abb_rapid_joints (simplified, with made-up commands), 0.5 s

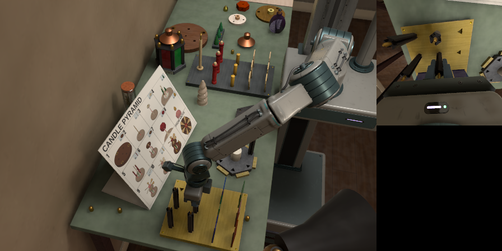R joints 9 65 -43 79 49 55 27, 567 -338 92, 0 0 -100, -100 0 0, 16. Torso joints 610. Base. Camera 1154 -212 1145, -63 -16 -76, -24 97 0
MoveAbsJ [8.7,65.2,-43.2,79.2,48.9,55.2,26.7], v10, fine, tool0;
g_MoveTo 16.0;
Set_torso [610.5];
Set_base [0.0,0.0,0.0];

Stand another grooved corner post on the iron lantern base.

MoveAbsJ [7.0,56.1,-44.6,89.2,45.6,54.4,14.6], v150, fine, tool0;
g_MoveTo 0.0;
